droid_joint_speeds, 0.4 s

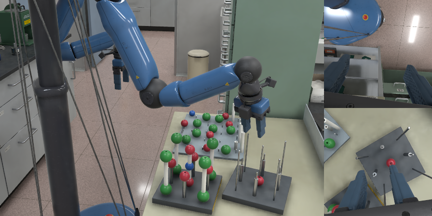R joints 43 21 99 18 -113 116, 472 -498 213, 27 14 -95, 48 -88 1, 40. L joints 0 -39 144 0 -105 -33, 196 215 148, 0 0 -100, 54 84 0, 94. Torso joints 785. Base. Camera -114 -1432 761, 27 87 -41, 96 -29 0

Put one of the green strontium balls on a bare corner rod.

[-0.22, -0.54, 0.61, 0.06, 0.05, 0.28, 0.57, -0.02, 0.00, 0.00, 0.00, 0.00, 0.02, 0.00, 0.000, 0.000, 0.000, 0.000]
